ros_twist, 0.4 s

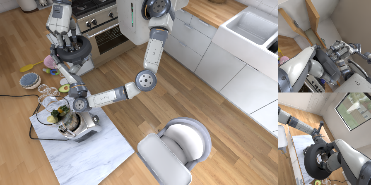R 390 35 1447, 3 0 -100, 78 63 2, 28, tips 11 23 124, 25 64 125, 6 68 125, -10 43 56, -22 42 51. L 393 43 1425, -81 -51 29, -58 79 -22, 96, tips 21 12 123, 21 -130 107, 0 -119 116, -18 -104 119, -31 -125 83. Camera 478 535 1825, -34 -38 -86, -77 64 1

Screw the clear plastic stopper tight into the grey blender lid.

right_twist: {linear: {x: 0.001, y: 0.000, z: 0.001}, angular: {x: -0.02, y: 0.00, z: -0.17}}
right_gripper: {position: 0.013}
right_thumb: {thumb_x: 0.003, thumb_y: 0.000, thumb_z: 0.000}
right_index: {index_x: 0.000, index_y: 0.000, index_z: 0.000}
right_middle: {middle_x: 0.000, middle_y: 0.000, middle_z: 0.000}
right_ring: {ring_x: 0.000, ring_y: 0.000, ring_z: 0.000}
right_little: {little_x: 0.000, little_y: 0.000, little_z: 0.000}
left_twist: {linear: {x: 0.000, y: 0.000, z: 0.000}, angular: {x: 0.00, y: 0.00, z: 0.00}}
left_gripper: {position: 0.096}
left_thumb: {thumb_x: 0.000, thumb_y: 0.000, thumb_z: 0.000}
left_index: {index_x: 0.000, index_y: 0.000, index_z: 0.000}
left_middle: {middle_x: 0.000, middle_y: 0.000, middle_z: 0.000}
left_ring: {ring_x: 0.000, ring_y: 0.000, ring_z: 0.000}
left_little: {little_x: 0.000, little_y: 0.000, little_z: 0.000}
